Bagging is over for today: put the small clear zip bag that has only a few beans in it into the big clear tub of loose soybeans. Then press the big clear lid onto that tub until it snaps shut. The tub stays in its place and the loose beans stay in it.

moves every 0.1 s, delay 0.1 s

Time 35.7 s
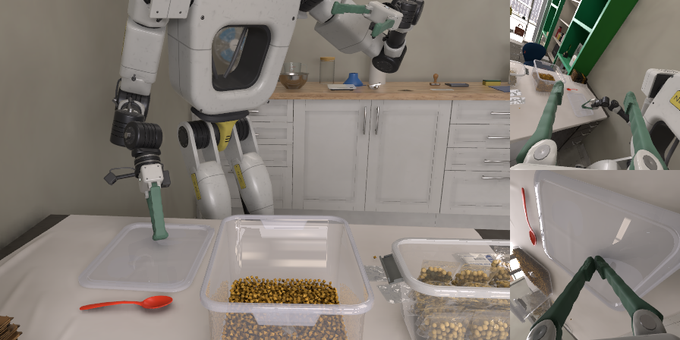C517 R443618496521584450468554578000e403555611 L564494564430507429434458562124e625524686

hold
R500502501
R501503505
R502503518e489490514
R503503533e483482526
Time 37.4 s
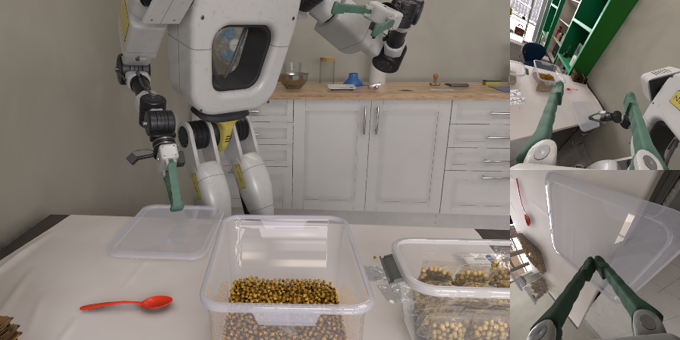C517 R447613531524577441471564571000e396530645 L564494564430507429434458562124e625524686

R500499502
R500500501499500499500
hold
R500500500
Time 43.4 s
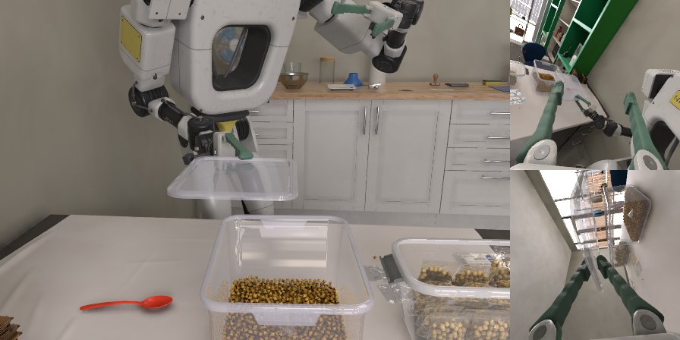C517 R495572496540493409499600492009e413553623 L564494564430507429434458562124e625524686

R521501453502499500500
R522502453502499500500
R522504453502499500500
R523505454503499500500
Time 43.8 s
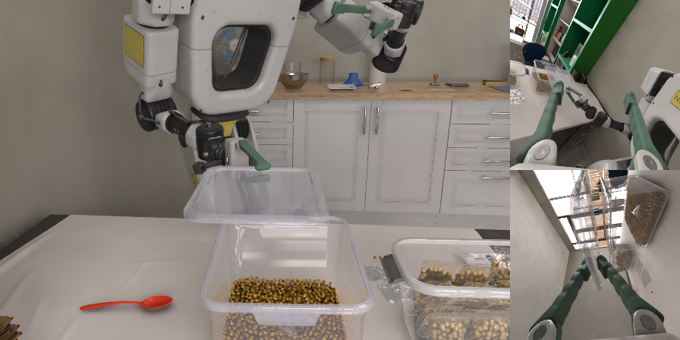C517 R505572475541495409500600495009e422561605 L564494564430507429434458562124e625524686

R523506454503500500500e528508461
R522507457503500500500e528506463
R517506466e520503469
R512504477502499501500e513501478
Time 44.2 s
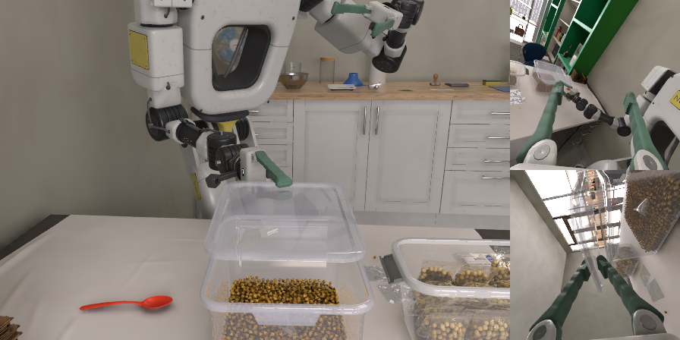C517 R514575456542499409501600499009e433565587 L564494564430507429434458562124e625524686

R506501488e507500489
Re502500497
hold
hold
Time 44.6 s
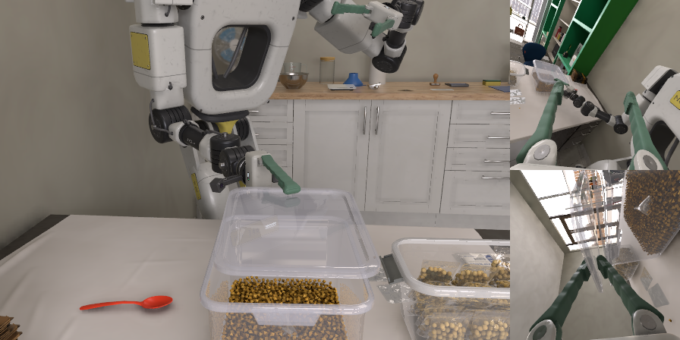C517 R516576451542501409500600501009e437565581 L564494564430507429434458562124e625524686

R499506500
R498511500
R498513500
R499512501500500500527
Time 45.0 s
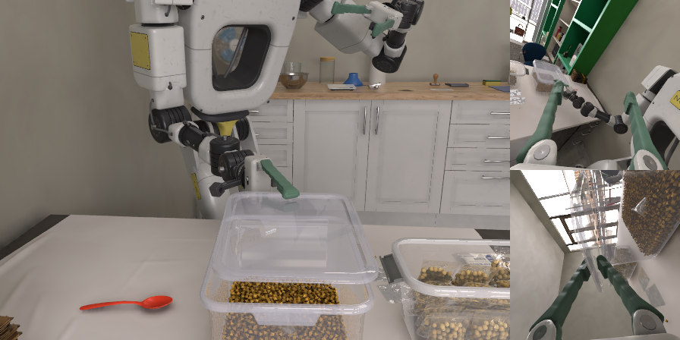C517 R516579451542500409500600500009e437565581 L564494564430507429434458562124e625524686

R499508501
hold
hold
hold
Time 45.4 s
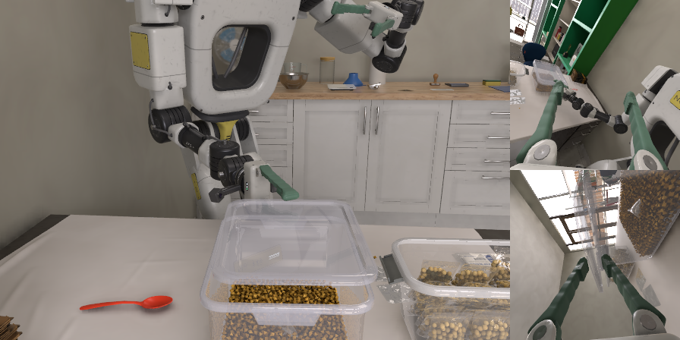C517 R516581451542500409500600500034e437565581 L564494564430507429434458562124e625524686

hold
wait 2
R495500512
R488499525
R482497536
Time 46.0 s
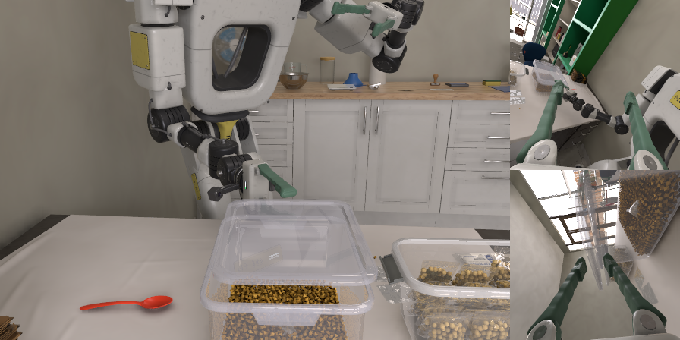C517 R514582455542501409500600501036e436565583 L564494564430507429434458562124e625524686

R481492538499499502492
R489477524500496509500
R498463505501492517487
R503466492502489521500
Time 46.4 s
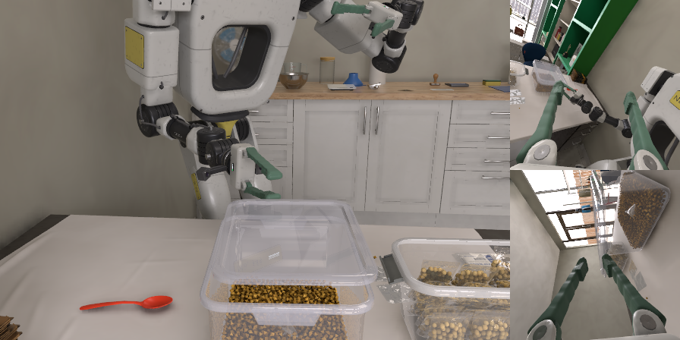C517 R508574467546506411490600501025e425564595 L564494565430507429434458562124e625524686

R505479486502489521497
R505488481501489521500
R505495478502488523496
R505499476502488524500e487494441
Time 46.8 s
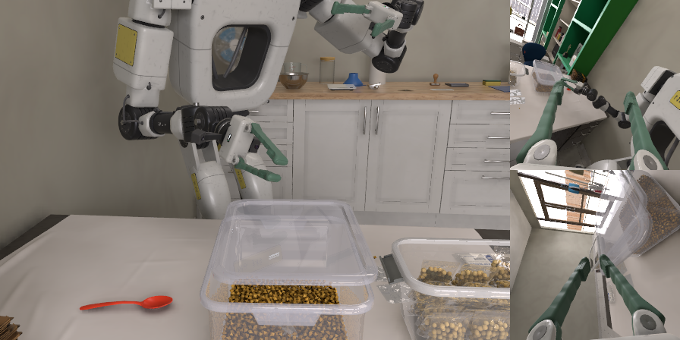C517 R510566461555525420458591500018e415564580 L564494564430507429434458562124e625524686

R504501474502488524496e491490438
R504503474503488524500e495485435
R504502474503488524497
R504502475503488523500e505474431
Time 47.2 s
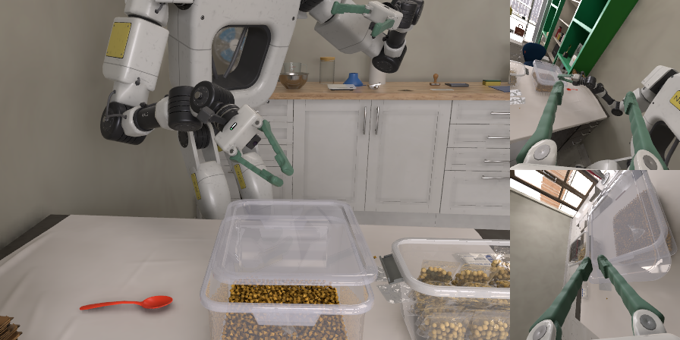C517 R512566450555548431429570492010e411560554 L564494564430507429434458562124e625524686

R503502475503488523500e509468430
R502503474503488523500e523469438
R502503475503488523491
R504504477504488524500
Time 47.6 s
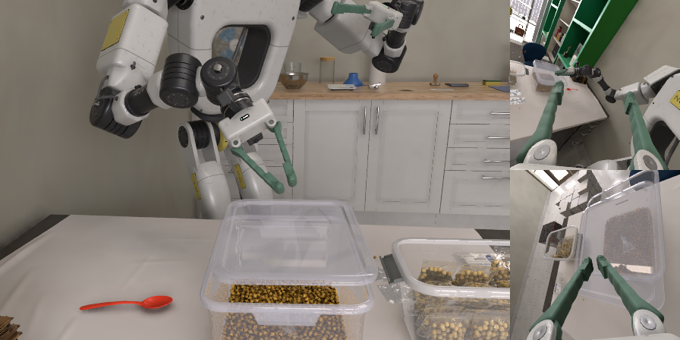C517 R513567438545567441412543480006e415548526 L564494564430507429434458562124e625524686

R504504477504488524500
R505509478503489522500
R505514479502490520500
R505517482502493516500
